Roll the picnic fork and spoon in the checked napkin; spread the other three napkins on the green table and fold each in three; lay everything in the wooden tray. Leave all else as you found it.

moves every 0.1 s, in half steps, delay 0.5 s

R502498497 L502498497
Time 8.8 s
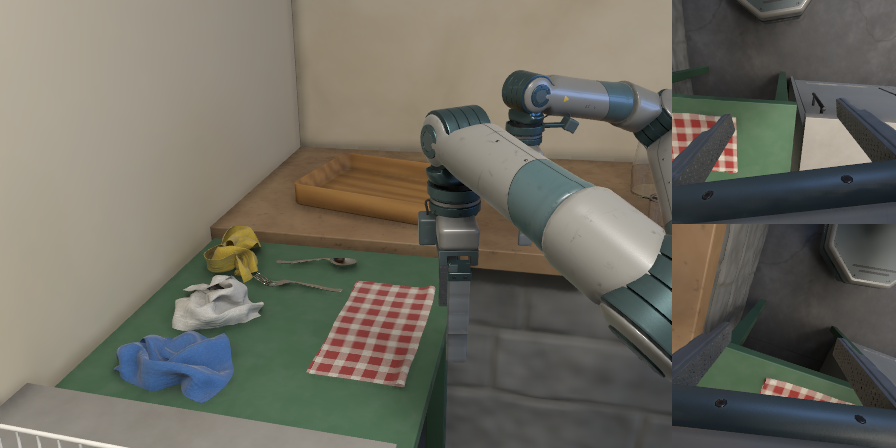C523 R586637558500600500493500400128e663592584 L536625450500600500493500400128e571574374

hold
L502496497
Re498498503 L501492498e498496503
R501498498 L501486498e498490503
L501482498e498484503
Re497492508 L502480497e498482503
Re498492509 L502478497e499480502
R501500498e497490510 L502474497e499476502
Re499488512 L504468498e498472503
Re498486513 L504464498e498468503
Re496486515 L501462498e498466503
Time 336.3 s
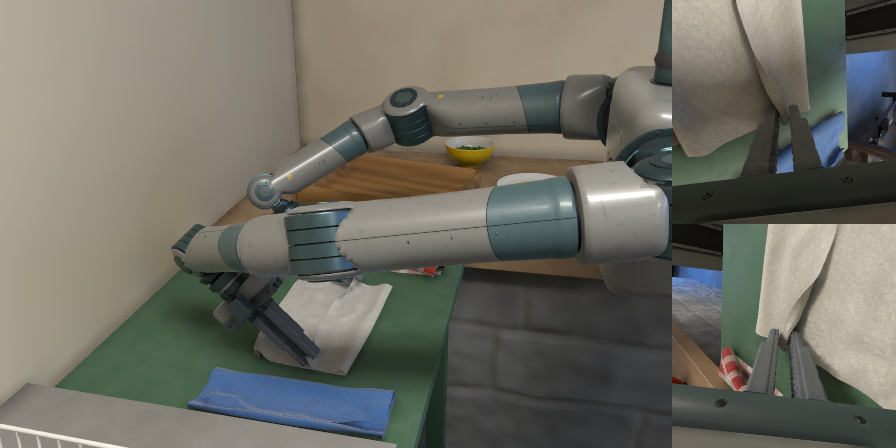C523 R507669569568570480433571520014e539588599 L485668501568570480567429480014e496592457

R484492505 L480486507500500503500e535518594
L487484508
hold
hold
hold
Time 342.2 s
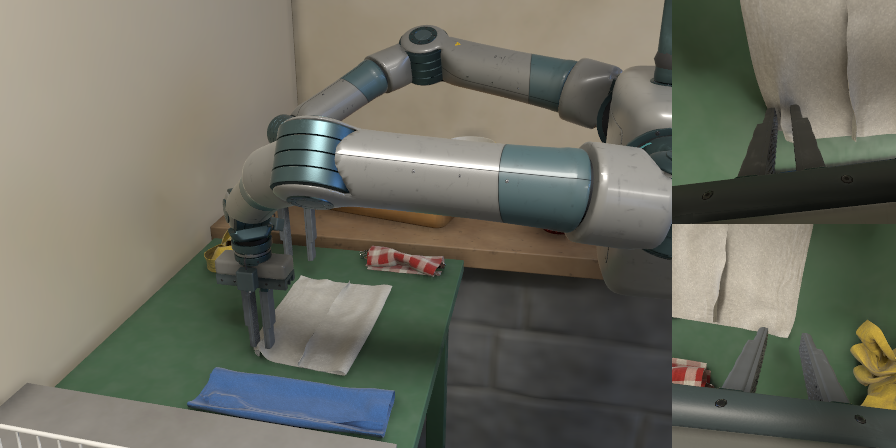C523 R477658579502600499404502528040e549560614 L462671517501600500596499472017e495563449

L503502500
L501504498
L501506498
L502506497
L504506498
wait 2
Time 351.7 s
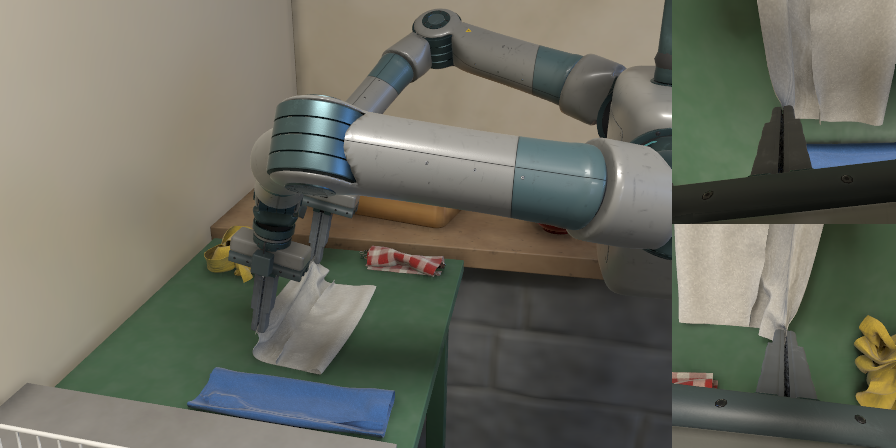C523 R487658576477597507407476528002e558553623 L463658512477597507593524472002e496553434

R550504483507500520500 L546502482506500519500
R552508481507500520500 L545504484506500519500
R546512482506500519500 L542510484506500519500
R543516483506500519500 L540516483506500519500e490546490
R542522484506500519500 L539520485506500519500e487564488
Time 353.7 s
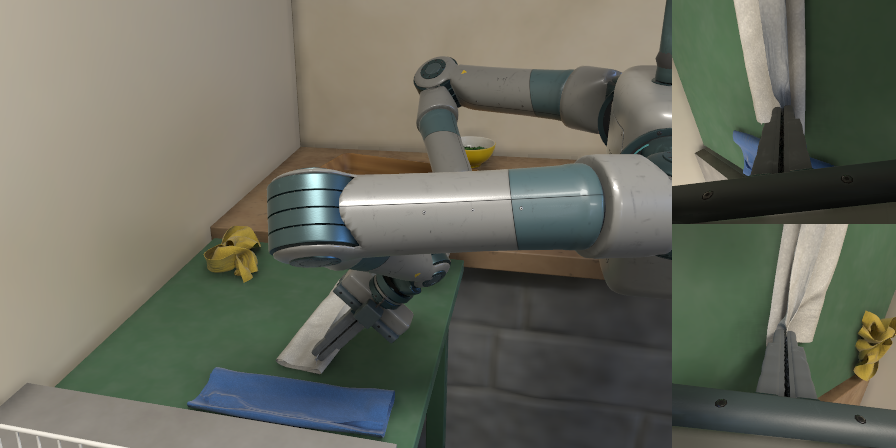C523 R513668566436574520429433521002e559579628 L488668503436574519571567479002e494572429

L501494498
hold
hold
hold
R512498494500500497500 L512498497500500497500
R522496491498500496500 L522496491498500496500
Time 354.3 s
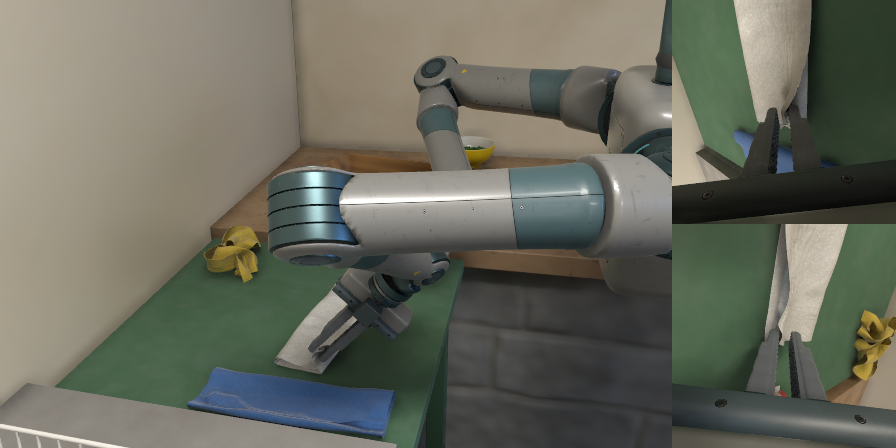C523 R513667567436574520429433521014e559578628 L487667503436574519571567479014e494572429

R528494489498500493500 L530494487499500494500
R531494488498500493500e497490498 L532492487498500493500
R531492488498500493500 L532494487498500493500
R528492489497500490500 L531492488497500490500
R522486494496500482500 L523486492495500484500e503464492
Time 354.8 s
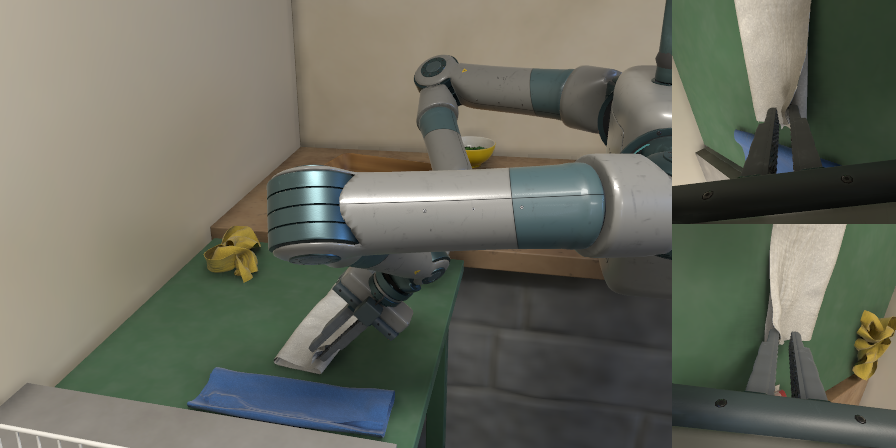C523 R514667566437575519428434521014e559578628 L489667503437575519572566478014e494571429

R511478498493500472500 L516478495492500474500
R506470502490500467500 L510470497490500467500
R504468501488502463500 L507468498488500463500
R504466501488502463500 L507466498489500462500
R504464501488500463500e521432506 L508464499489500462500
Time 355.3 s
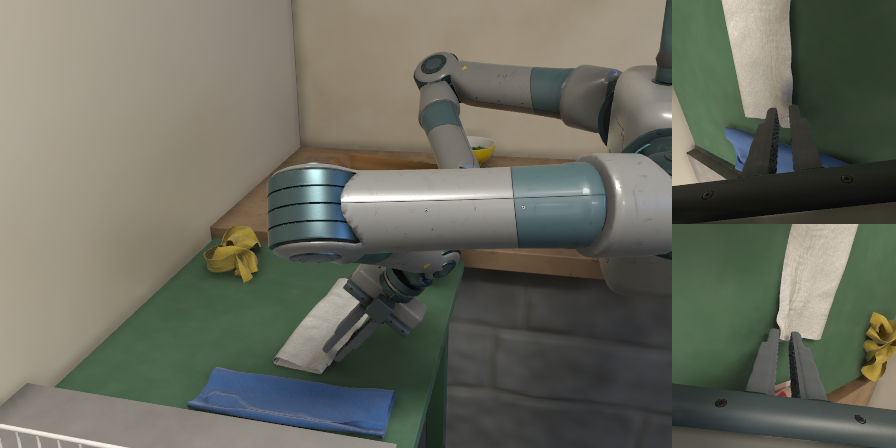C523 R520666564441579518425438522014e559577628 L494666501441579518575562478014e494571428

R504464501488500463500 L510464497491500463500
R504464501489500464500 L508466499491500466500
R506474499492500474500 L508476499494500475500e508472496
L506486499496500485500
hold
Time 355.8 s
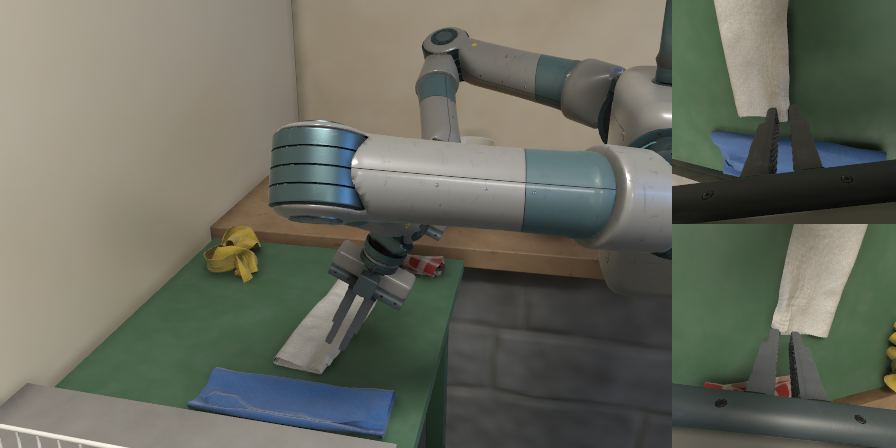C523 R521660565462592512412460526014e563564631 L496660500461592511588540473014e496558424

hold
hold
hold
R488492513502488497540 L500496507496512499540
R474484525506476492540 L500496517491524498540
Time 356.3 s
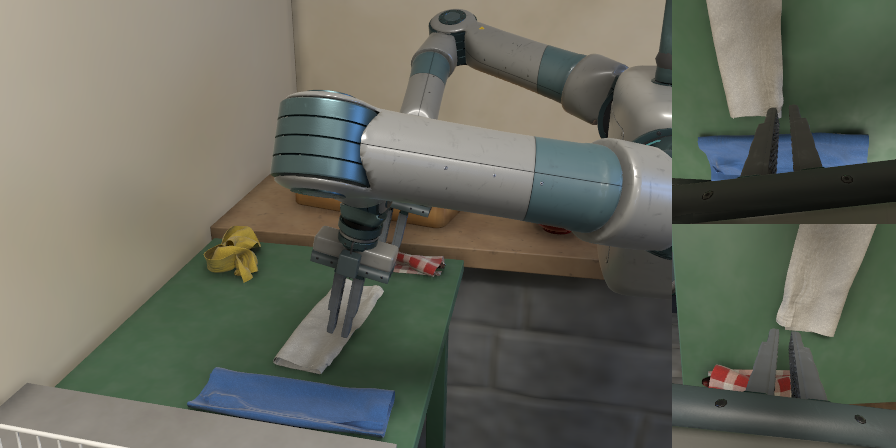C523 R521655565480598506406479528014e566554631 L497655500480598506594521472014e498549422

R459476537507466490540 L498494526487534498540
R457476540508462489540e502476494 L497494528484538498540
R457476540508460489540 L497492528484538498540
R458474539508460489524 L498492526484538498534
R458472539508462489500 L498492526485538496500
R457474540510462487500 L498492526485538496500
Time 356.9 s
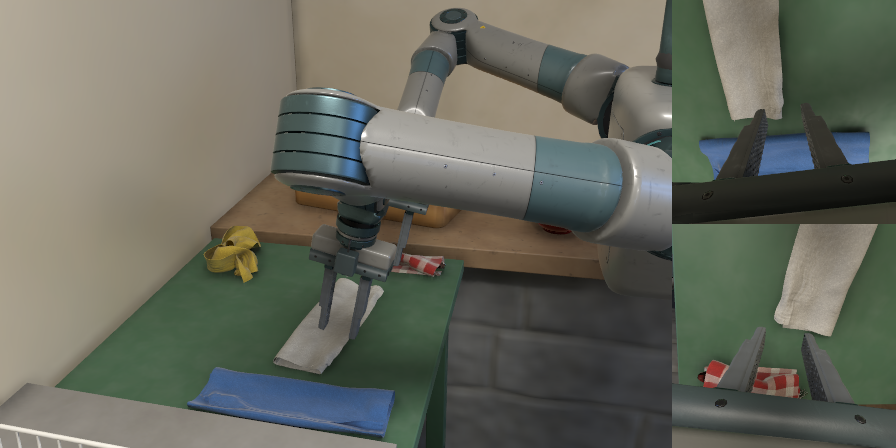C523 R518653567482598507404481520054e567553632 L497654501482598505591519464066e498548425

R457474540511462488500 L496492525485538496500e501496548
R457476540510460490500 L496494525485538496500e501496551
R458476539510460490500 L496494525485538496500
R458478539510462490500 L498496526485538496500
R456482535509462494500 L500500527489540502500
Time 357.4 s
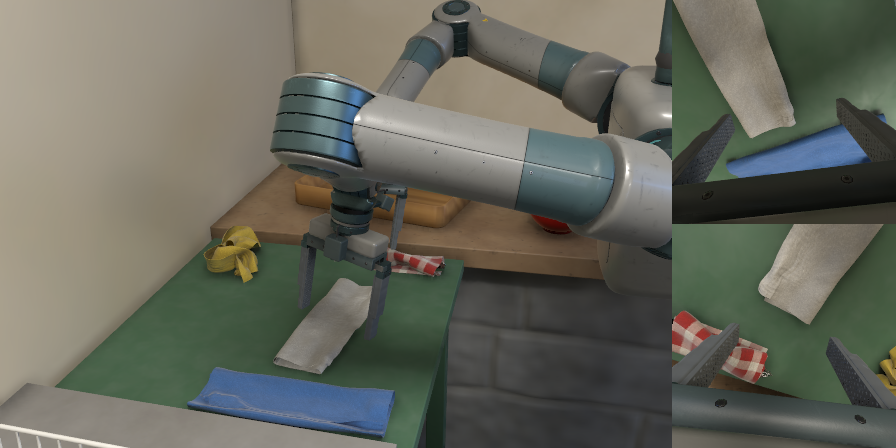C523 R509648576488599508401489491109e567549631 L496653507484599498578511438128e498547435

R453486532509464502500 L498504526494540505500
R452490531508462506500 L498508526498540509500
R453492529508464509500 L501510526500540510500
R453494529508464509500 L501514526500540510500
R453494529508464509500e495504496 L502514527500540510500
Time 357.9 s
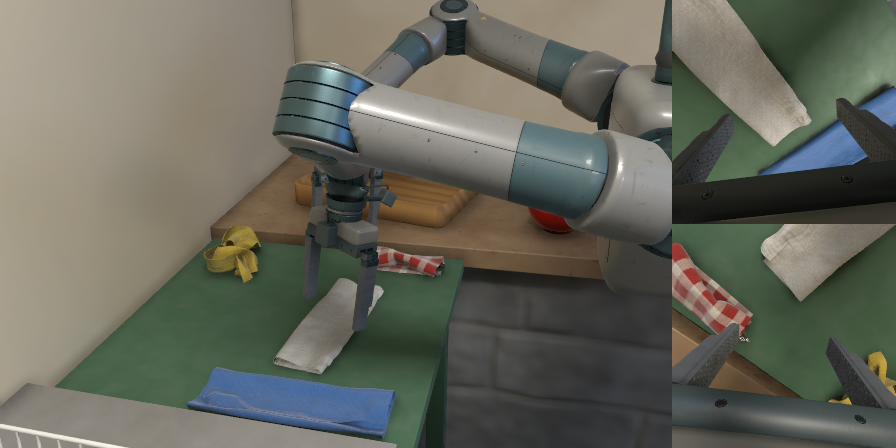C523 R500644584494599513407499463109e564548628 L495652513486599491558501418128e498546445

R451494528508462509500 L501514526500540510500
R452492527508462509500 L502514527500542510500
R452492527508464509500 L502512527498542509500e502506521
R452494527507464508500 L501512528498540509500e502504521
R452494527507464510500 L501512528500540510500e502506521
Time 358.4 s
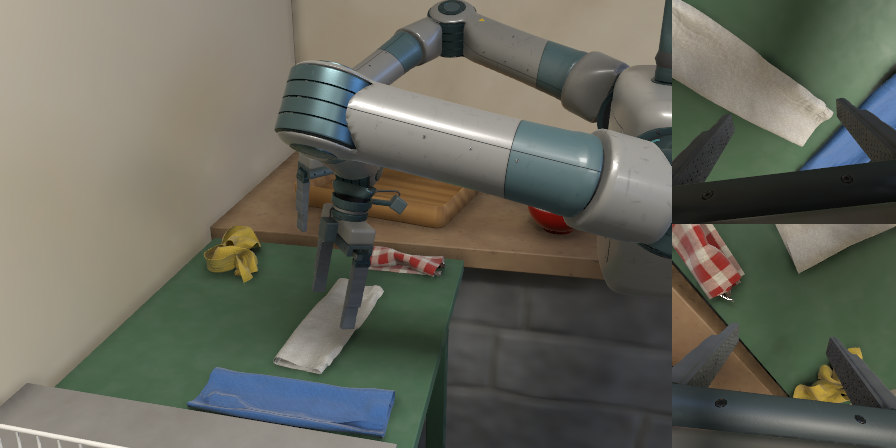C523 R490642591487598515419498442109e564549628 L494654519478597494534502406128e498547449

R452494527507462510500 L501512528500540510500
R454492525508462509500 L502514527500540510500
R452492524508464509500 L502512527500540510500
R452494524507464508500 L502512527500540510500
R455494523507466508500 L502512527498540509500
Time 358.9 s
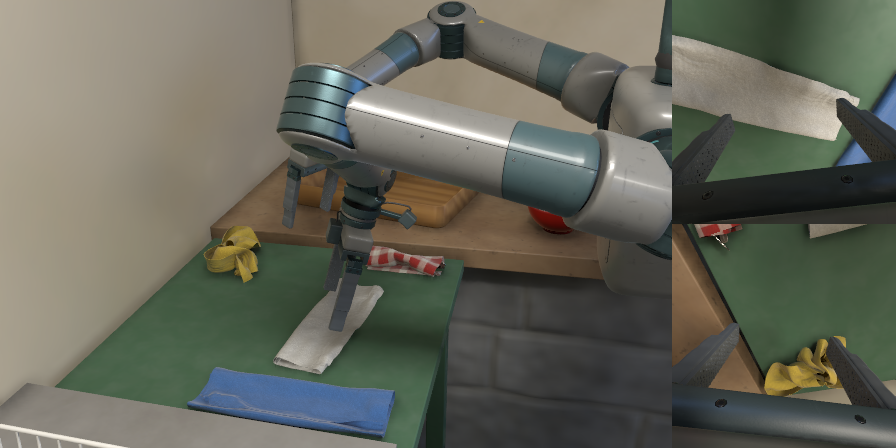C523 R480642597478596516438498422109e564550629 L494657525471596501504502400128e498548453

R468494516505476506500 L504508518500528507500
L503504510
hold
hold
hold
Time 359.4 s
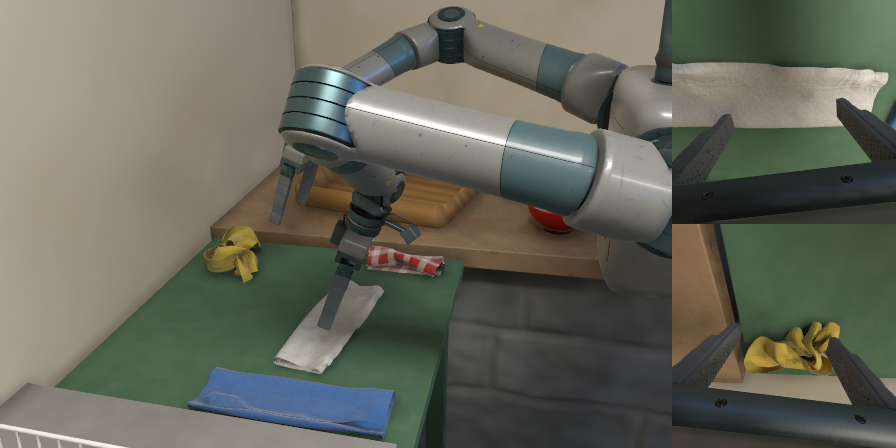C523 R468641603467594512463500407109e565554630 L494661531466593511472501404128e498550457

hold
hold
hold
L501498496
hold
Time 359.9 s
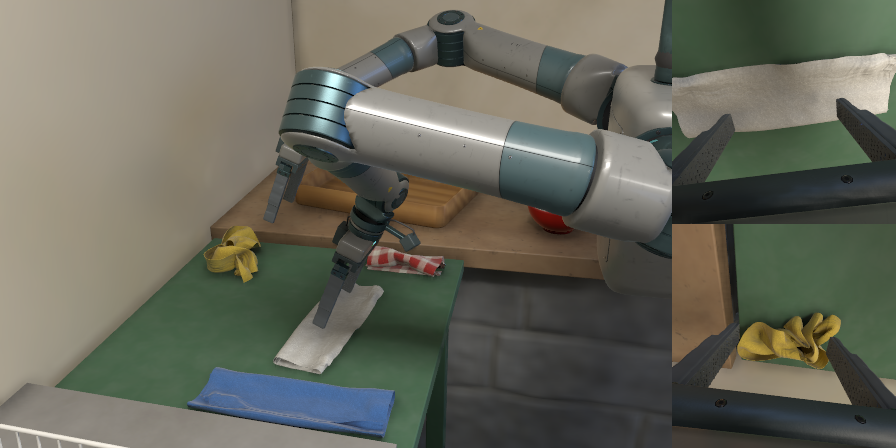C523 R465640605464593511471500404109e565554631 L494662534465592514463500407128e498550457

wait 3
L500506497
L498514499
L498522499
L498522499
L498522499
L500522497
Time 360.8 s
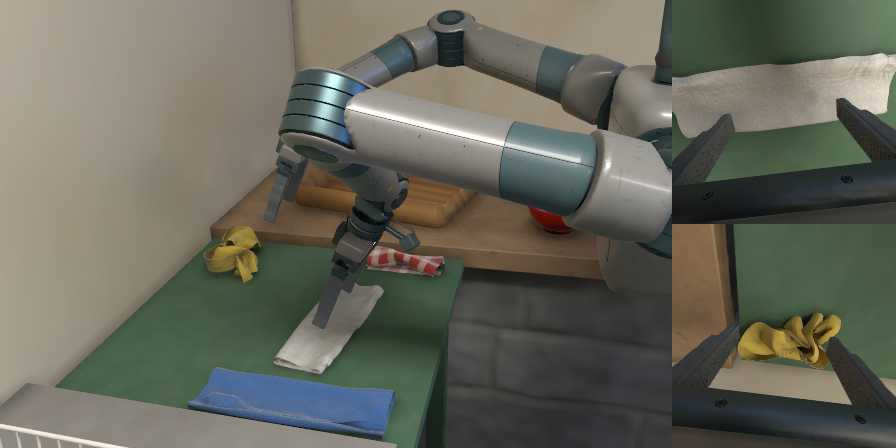C523 R465640605464593511471500404109e565554631 L494662533465592514464500407128e498551457

L501524498
L500522497
L498514499
hold
hold
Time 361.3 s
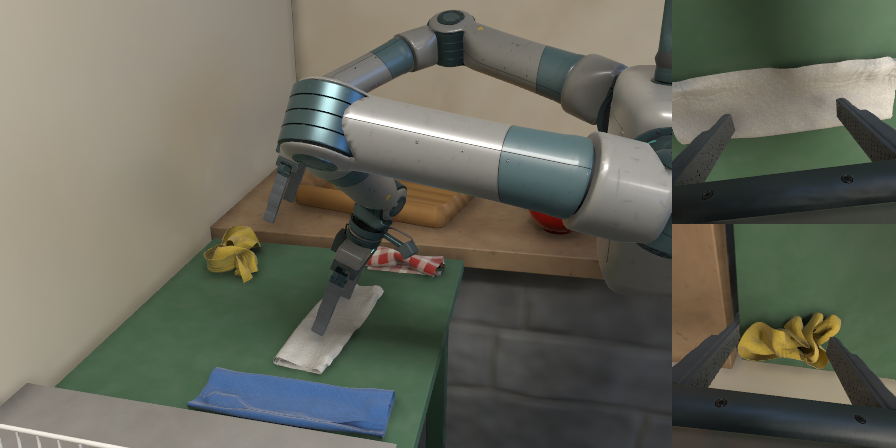C523 R465641605464593511471500404109e565554631 L493666534465593514464500407128e498555458

hold
L502500497
hold
L501502498
L500502497
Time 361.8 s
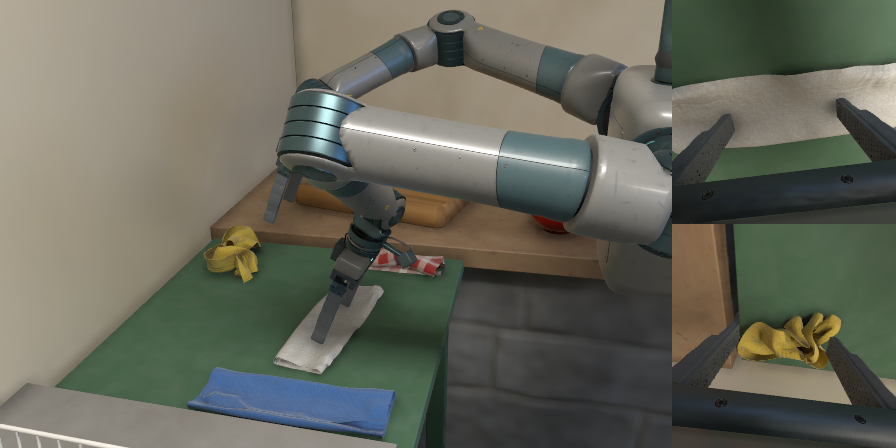C523 R465640605464593511471500404109e565554631 L493670534465592514464500407128e497557459

L498504499
hold
L500504497
R501498498500498500500 L500504497
hold
L498506499
hold
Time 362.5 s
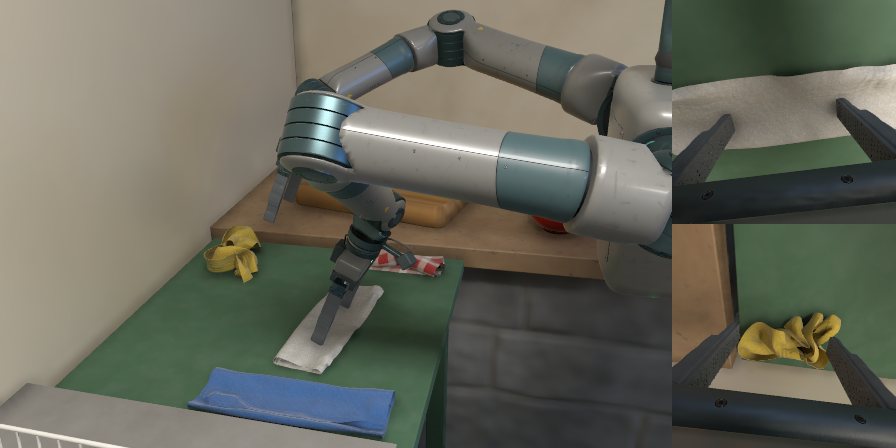C523 R465640605464593511471500404109e565554631 L493671534465592514464500407128e497558459

hold
hold
L490504500500504500500
L472502504498508499500
L454498508498512499500
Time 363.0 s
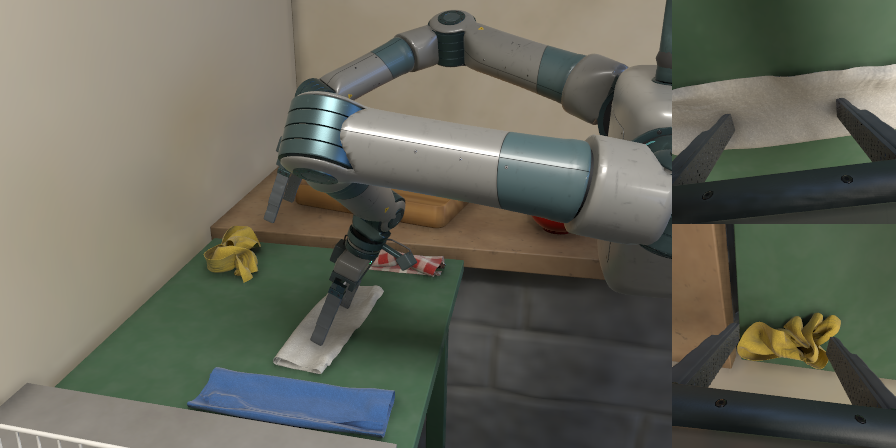C523 R465640605464593511472500404109e565555631 L493671534465592514464500407128e497558459

L443494509500514500500
L441490508500514500500
L443486509500514500500
L443486512500514500500
L440492513500516500500
L440498513502514501500
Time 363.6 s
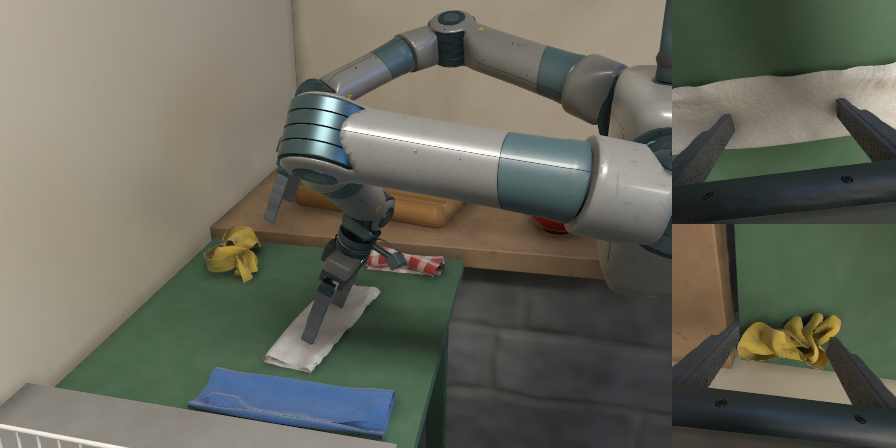C523 R465641605464593511472500404109e565555631 L487671535466593515458500409128e497558457

L443502509502512501500
L448504509502510501500
L450502510500510500500
L453502509500510500500
L453504509500510500500
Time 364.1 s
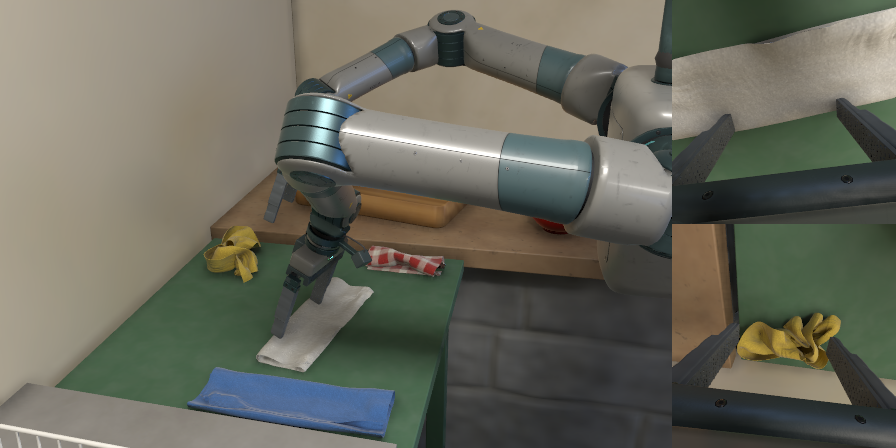C523 R465640605464593511472500404109e565554631 L474669538469593519449500414128e496558455

L452504507502508501500
L449504504
L447504500
L447506497
L448502496
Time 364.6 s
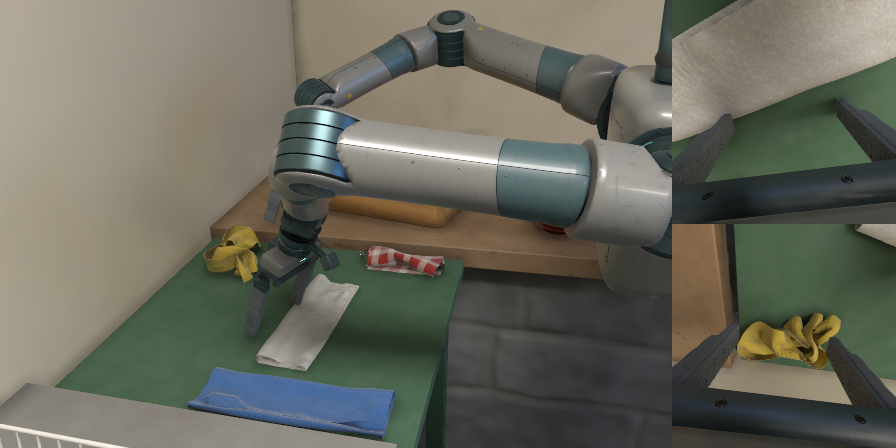C523 R465640605464593511472500404109e565554631 L463670540470593521442500418128e496562455

L449496494499500502500
L454492491499496502500
L460492487499488502500
R502496497 L465492483499480502500
L466496482499476502500
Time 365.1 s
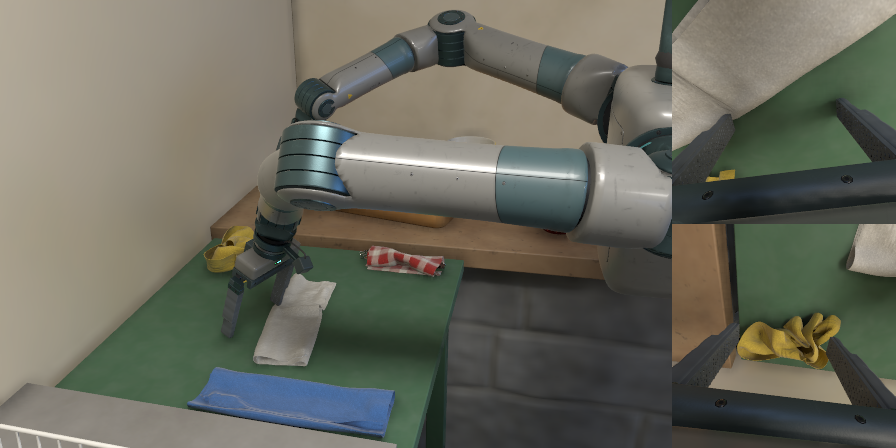C523 R465640605464593511472500404109e565554631 L453671541471593523440501420128e495566454

L466500482499476502500
L463502482499476502500
L463504482500476500500
L462504481502476501500
L464506481502476501500
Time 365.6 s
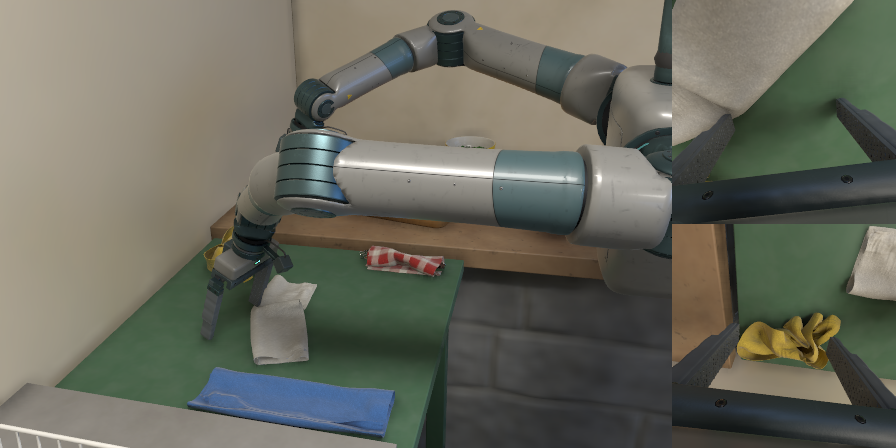C523 R465641605464593511472500404109e565554631 L444670539469593520446500416128e495568455

L464506481499476502500
L470506483499480502500
hold
hold
hold
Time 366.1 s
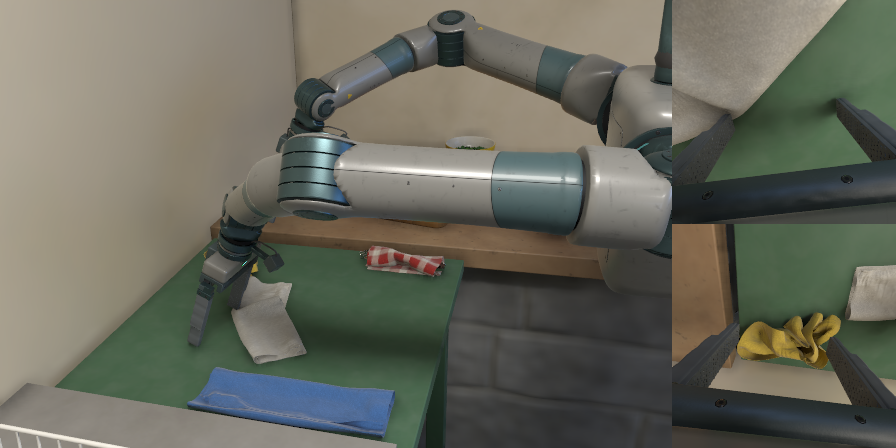C523 R465640605464593511472500404109e565554631 L435671536466593514463501407128e495571458

hold
hold
L507478490496500502460
L516458485494498501460
L527446478494488495460
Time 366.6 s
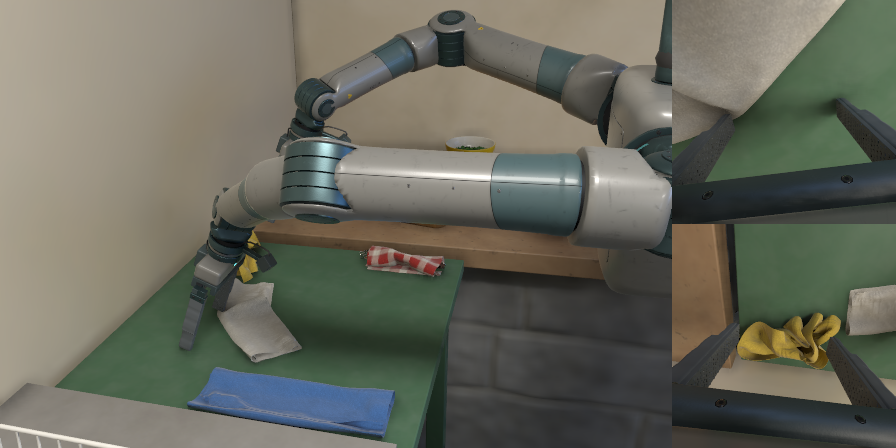C523 R465640605464593511472500404109e565555631 L431671534465593512471502404128e496572459

L540446473494476488460
L550454467495468484465
L555462464496464482500
L557470461497464480500
L559476459497464480500
L561484459500464480500
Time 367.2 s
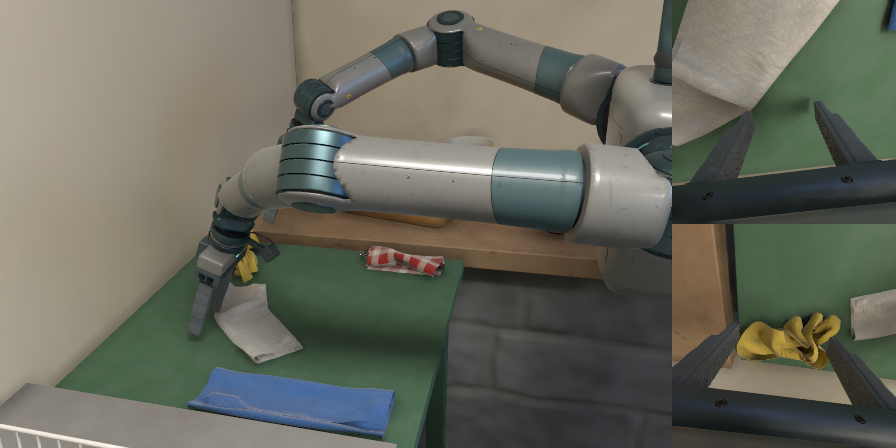C523 R465640605464593511472500404109e565554631 L435664531466594508477499403048e496566457

L563492460502466481500
L566500459502466481500e498492473
L565504461503466482500e497494470
L566508462503464482500e497496470
L566510459504464481500e497500465
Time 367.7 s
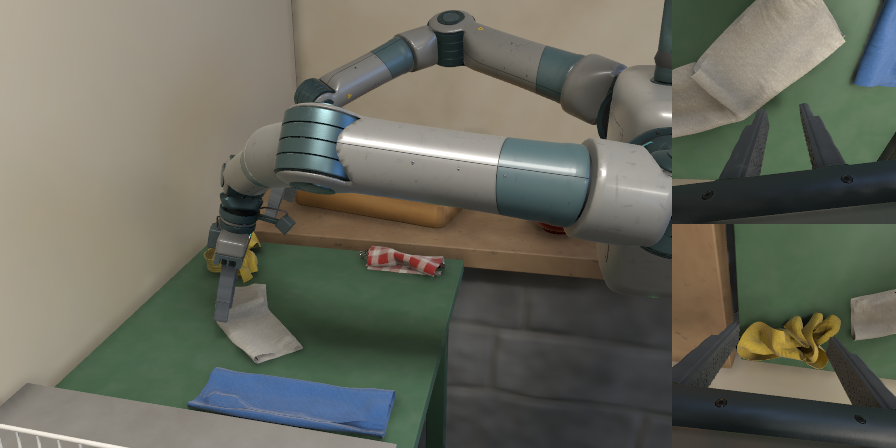C523 R465640605464593511472500404109e565554631 L445658525477597499500499400040e496560455

L566510459504464481500e496504462
L562508461503468482500
L545504474502476487500
L525500486502488494500
hold
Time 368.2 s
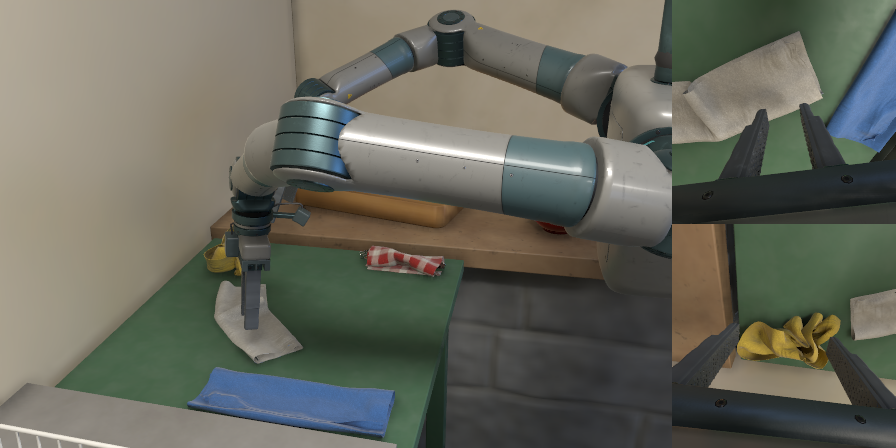C523 R465640605464593511472500404109e565554631 L460659516491600497528500404040e496556446

hold
hold
hold
L500530500503496502500
L502560501508492503500
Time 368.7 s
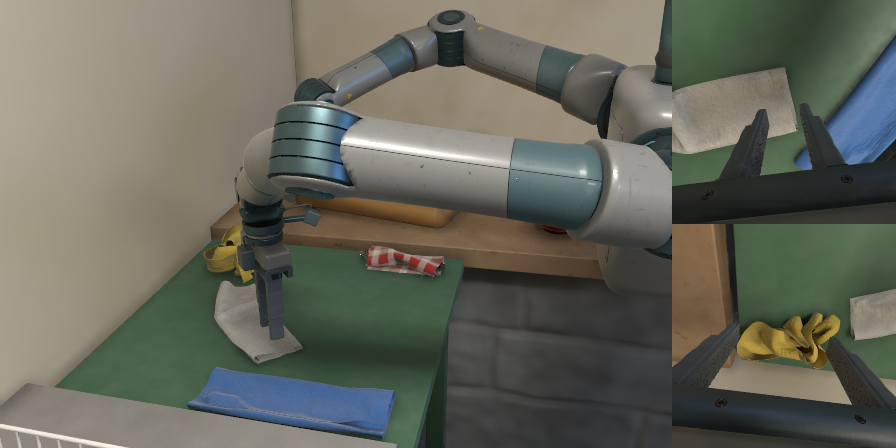C523 R465640605464593511472500404109e565554631 L468660511500600499542499409040e495556440

L503568500508492503500
L503552500
L501526498
hold
L501502498
hold
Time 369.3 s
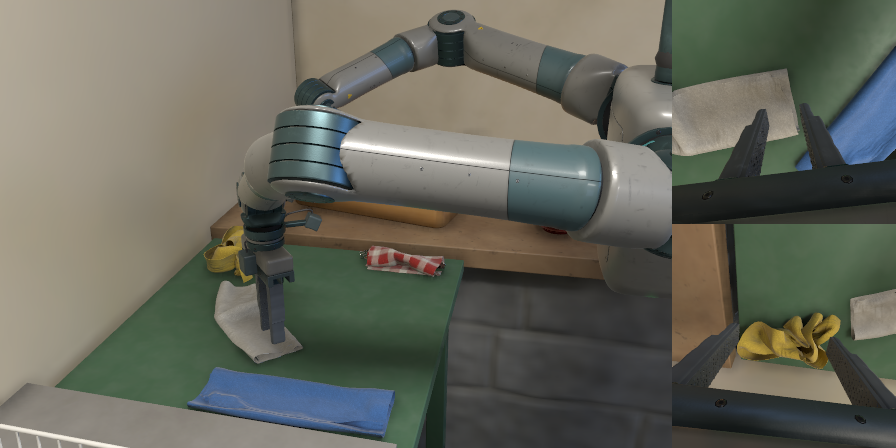C523 R465640605464593511472500404109e565554631 L468666512499600501545501410040e495561439

hold
hold
hold
L503500500
L503504500
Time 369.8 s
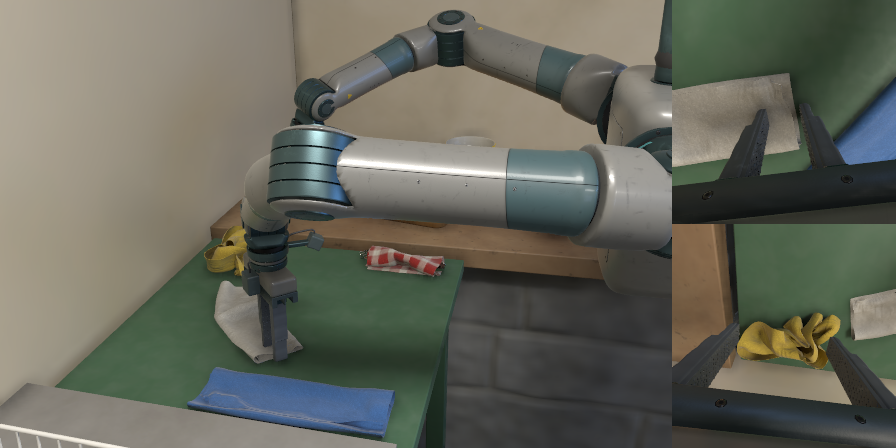C523 R465640605464593511472500404109e565554631 L468671512498600502546503411040e494563439

L501506498
L501506498
L502506497
hold
hold
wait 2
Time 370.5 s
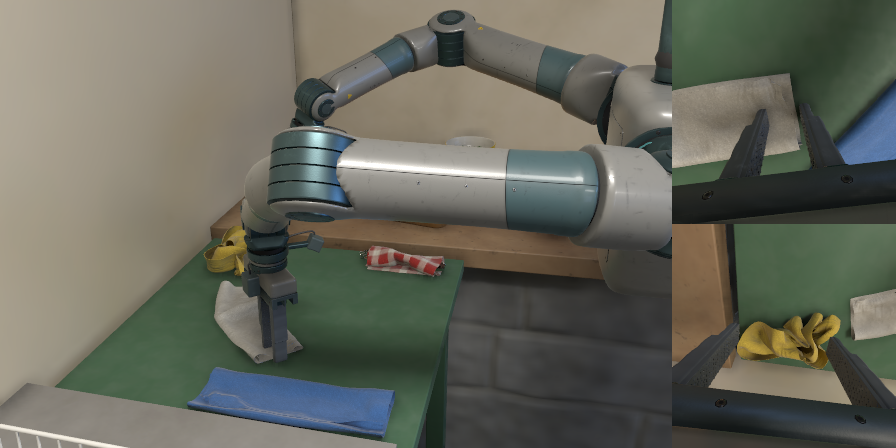C523 R465640605464593511472500404109e565554631 L468672512498600502546503411039e494563440

L502504497500498500461
hold
hold
hold
hold
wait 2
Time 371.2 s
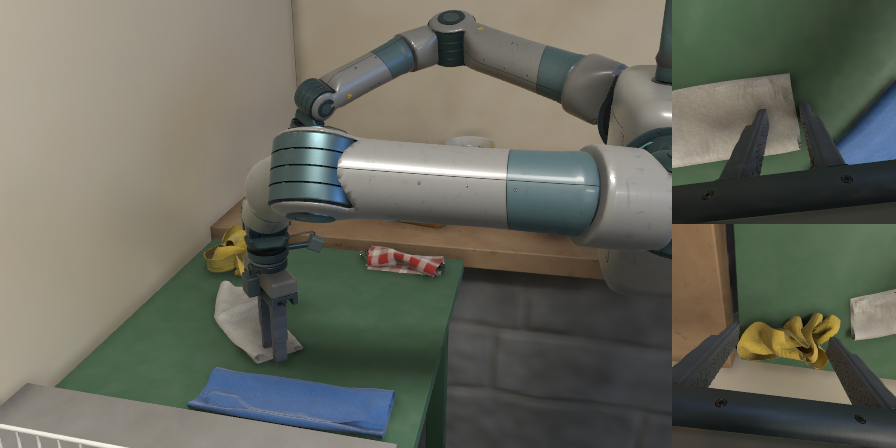C523 R465640605464593511472500404109e565555631 L468672512498600503546504411015e494563439

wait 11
L496486499503502502500
L487472500509504504500
L480458503514506505500
L477454500515508506500
L472456501515514506500
L466460499514518508500
L460464497511522508500
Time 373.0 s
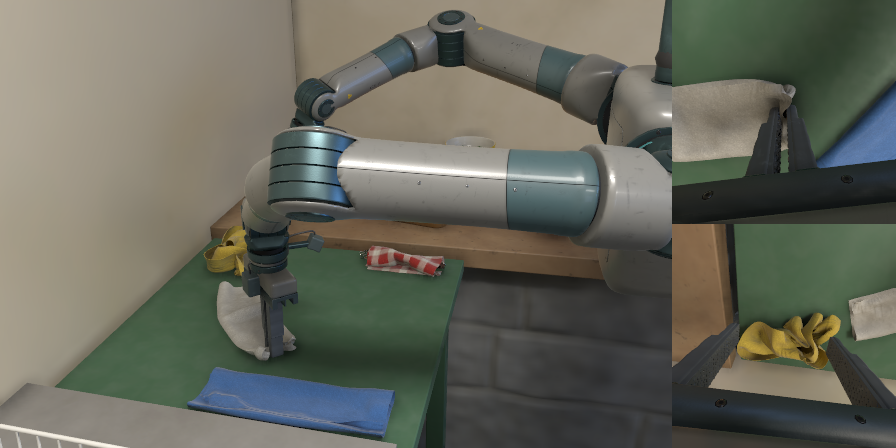C523 R465640605464593511472500404109e565554631 L467671512497600504546505411008e494563439

L455468493510524510500
L453470492510524510500
L454474491510524510500
L456478492510522510500
L456486489508522509500
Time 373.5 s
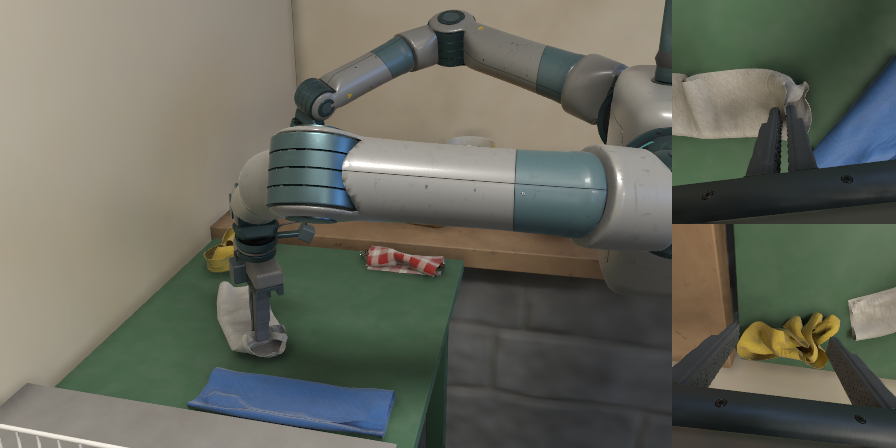C523 R465640605464593511472500404109e565554631 L460662513493599515536517408008e495561430

L456490489508522506500
L455494486508524506500
L454496485508524506500
L456496485510522507500
L455496483510522507500
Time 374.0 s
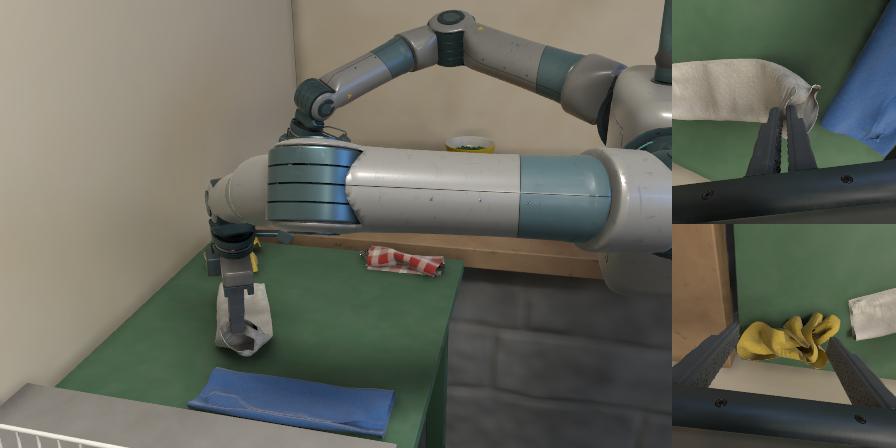C523 R465640605464593511472500404109e565554631 L451657511490597523520524405008e495562425

L458500483509522504500
L456506479509522504500
L457512477510522503500
L456516475512522504500
L458518473512522504500
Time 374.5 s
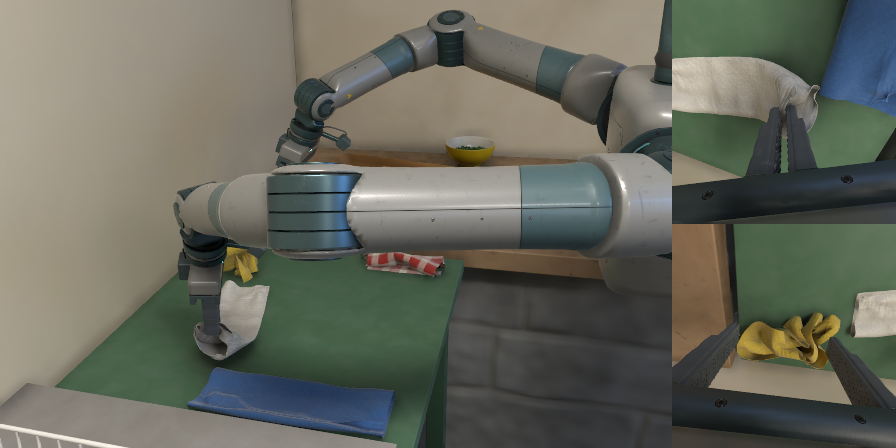C523 R465640605464593511472500404109e565554631 L440657508490595531501531405008e495568421

L459520471509522504500
L460524470509522504500
L464528465509520502500
L468530463510516500500
L473526467507512500500e500554530
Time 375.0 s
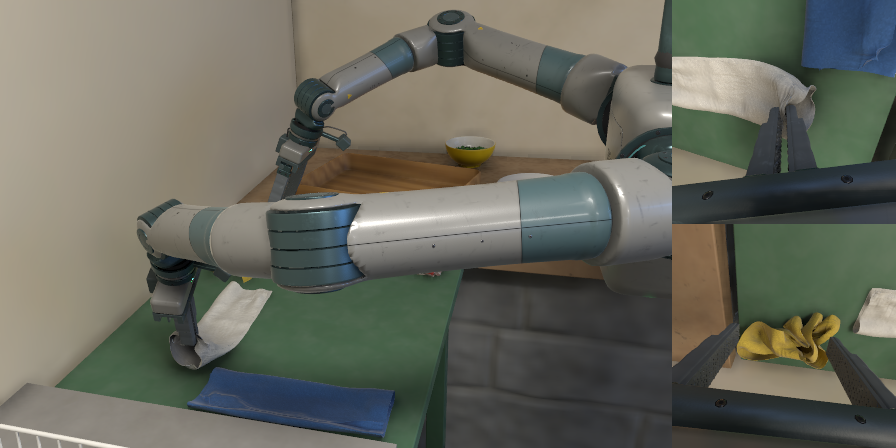C523 R465640605464593511472500404109e565554631 L431659504494592539484538409008e495577419

L480522473506510499500e503562532
L490516483504508501500e506574529
L496512485e508578526
L500508487500500500500e507556520
L500504490500498500500e505534516
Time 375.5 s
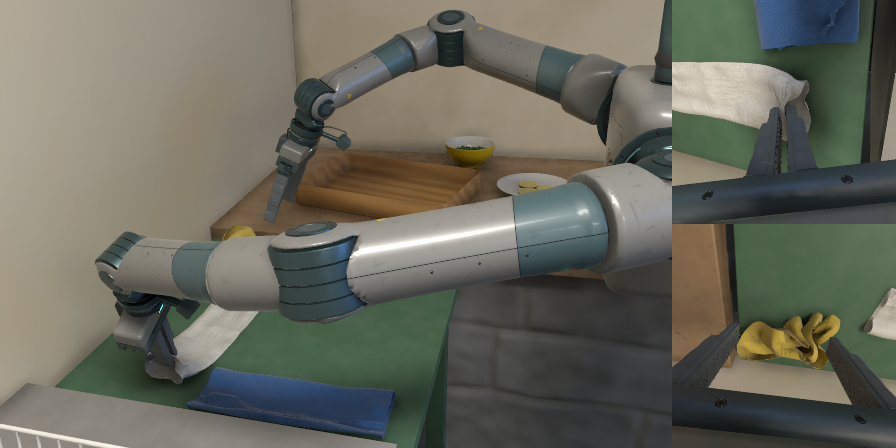C523 R465640605464593511472500404109e565554631 L423665497499589546472544415007e495587422

Le501514516
hold
hold
hold
L504496498500498500513
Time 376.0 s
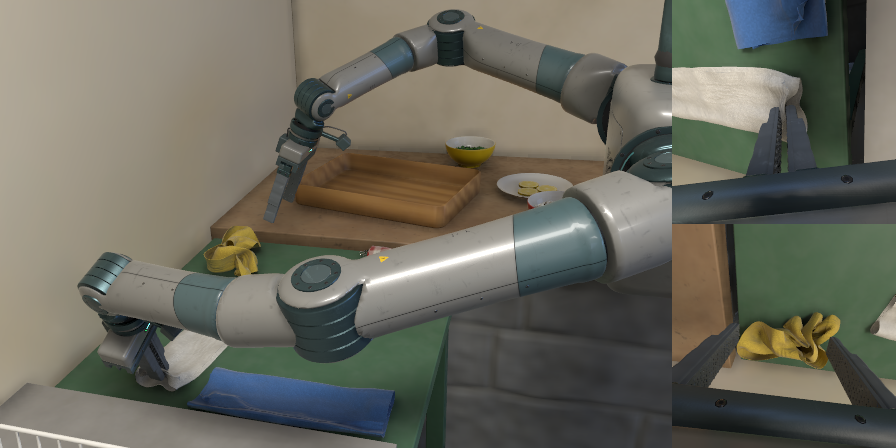C523 R465640605464593511472500404109e565554631 L421668494501588547469545416007e497599424

L506496495
L504496491497496500500
L504494485496494502500
L499492474493492502500
L499486462489488504500
L504468458482486504500
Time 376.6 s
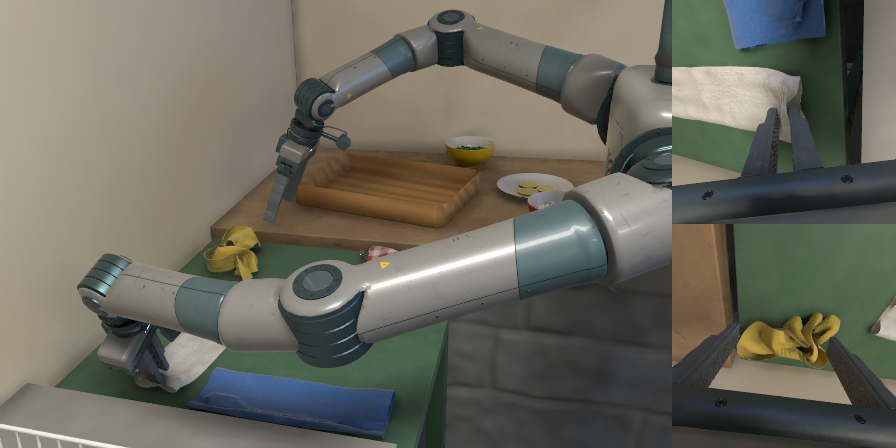C523 R465640605464593511472500404109e565554631 L421668494501588547470545416020e497600423

L509454462475484506500
L511458476479490504500
L508476486
hold
hold
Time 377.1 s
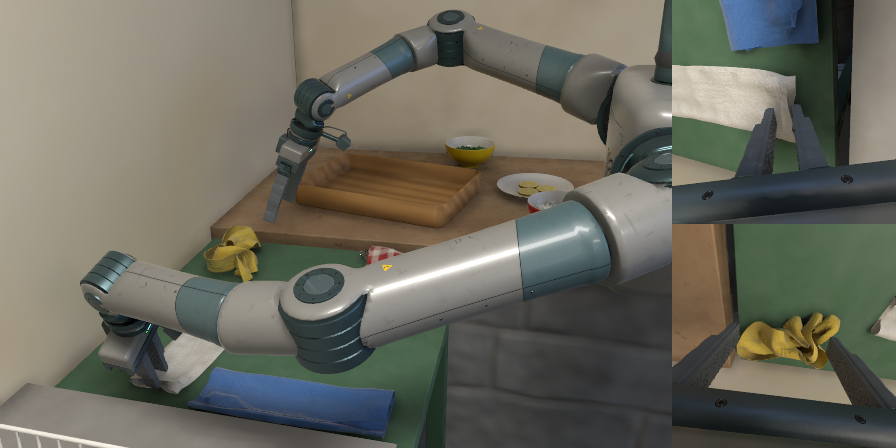C523 R465640605464593511472500404109e565554631 L420667490498590544473542413020e497599419

hold
hold
hold
hold
L506496502
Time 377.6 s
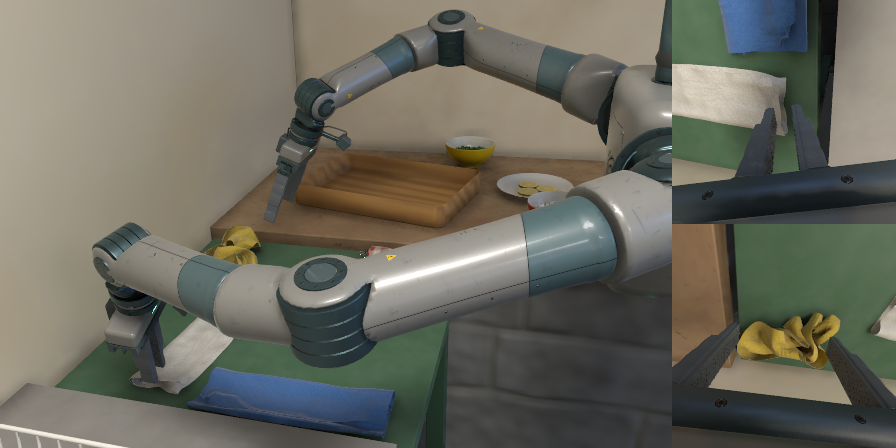C523 R465640605464593511472500404109e565554631 L421661485493594533478531407020e497594414

hold
hold
L503496500
hold
hold
L514478505494486495514
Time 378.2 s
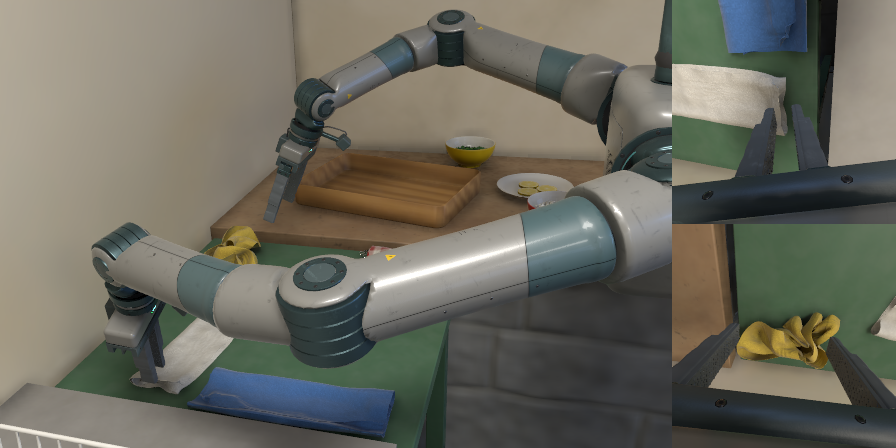C523 R465640605464593511472500404109e565554631 L422661485493594533478531407020e497594414

L526460509490474490500
L535442514485464486500
L539440512484462485500
L539440515482462484500
L538446516483462482500
L539454522488464479500
L539462525495466476500
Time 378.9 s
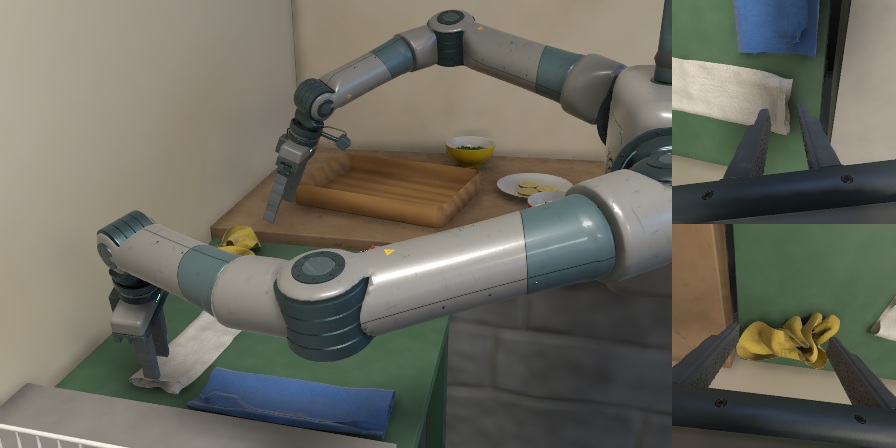C523 R465640605464593511472500404109e565554631 L424656486493596528490527404034e497590414

L541470529499468474500
L540472533502468474500
L539474535503468472500
L539476535503468472500
L540476533503468472500
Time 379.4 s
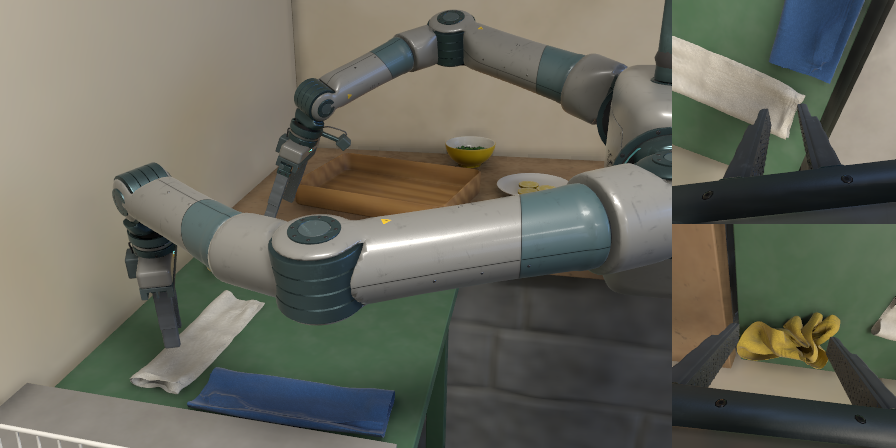C523 R465640605464593511472500404109e565554631 L432646490501599517520517403034e495582420

L541476536502468474500
L541474536502468474500
L539476535502468474500
L539476535502470471500
L539480535503470472500
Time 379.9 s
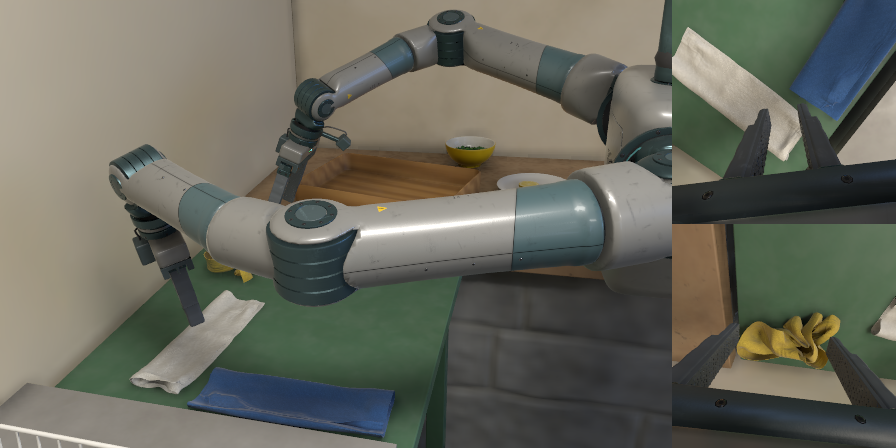C523 R465640605464593511472500404109e565554631 L440641497515597521545512411034e494581427

L540482533511472476500
L539486532518474479500
L540490530526474482500
L540490527528474483500
L540492527528474483500
